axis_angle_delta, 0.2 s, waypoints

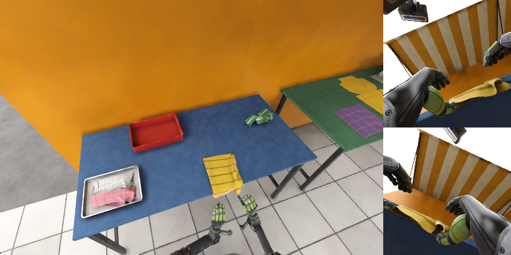R 475 -88 746, 79 42 44, -45 -8 89, 65, tips 15 7 124, 21 86 125, 4 87 125, -13 87 122, -27 89 109. L 449 60 752, 88 -18 44, 46 6 -89, 48, tips 15 -15 125, 21 -79 126, 4 -79 125, -13 -79 122, -28 -81 110. Base. Camera 91 277 1909, 66 -10 -74, -16 -99 -2

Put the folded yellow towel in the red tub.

right position: 0.5 0.3 -0.9; rotation: 0.09 -0.99 0.11 4.6; gripper: 6.5; thumb: 0.0 0.0 0.0; index: 0.0 0.0 0.0; middle: 0.0 0.0 0.0; ring: 0.0 0.0 0.0; little: 0.0 -0.1 0.0
left position: 0.7 0.1 -1.0; rotation: 0.21 -0.98 -0.01 4.5; gripper: 4.9; thumb: 0.0 0.0 0.0; index: 0.0 0.0 0.0; middle: 0.0 0.0 0.0; ring: 0.0 0.0 0.0; little: 0.0 0.0 0.0
base: 0.0 0.0 0.0
